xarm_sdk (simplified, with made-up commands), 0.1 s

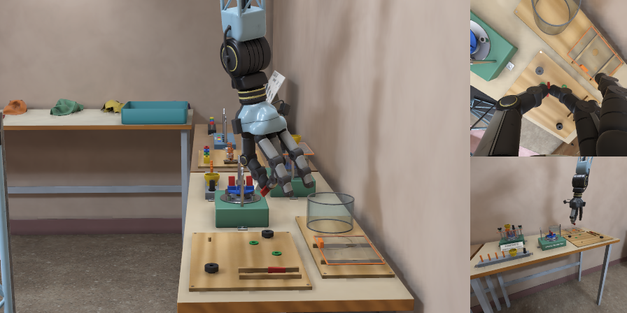R 518 -320 143, 18 -2 -98, 37 -93 9, 0, tips 0 -12 176, 30 95 176, 0 9 178, -30 94 176. Camera 5 -1648 484, 31 93 -20, 95 -31 0
arm.set_servo_cartesian([517.9, -319.6, 143.4, 174.9, -9.2, 22.4])
arm.set_gripper_position(0)
arm.move_thumb(0.0, -11.7, 175.5)
arm.move_index(30.3, 94.7, 176.4)
arm.move_middle(0.0, 9.4, 177.8)
arm.move_ring(-30.3, 94.2, 176.3)

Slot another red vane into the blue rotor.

arm.set_servo_cartesian([516.9, -296.4, 157.5, 175.1, -15.5, 27.4])
arm.move_thumb(0.0, 15.0, 160.7)
arm.move_index(30.3, 94.6, 176.5)
arm.move_middle(0.0, -30.6, 151.9)
arm.move_ring(-30.3, 94.5, 176.5)
